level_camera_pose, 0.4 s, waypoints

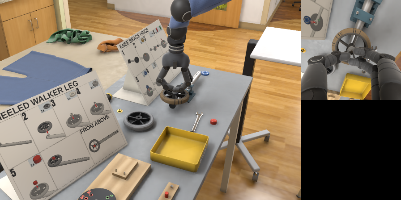R 106 662 1192, 1 100 -1, 99 -1 -15, 0, tips 0 -13 159, 15 15 161, -15 4 157. Base. Camera 1585, 0 51 86, 100 -1 0
R527665548501600499599499485000t500500500i500500500m500500500 B500500500

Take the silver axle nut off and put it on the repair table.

R528666548501600499579500562000t500507495i500487494
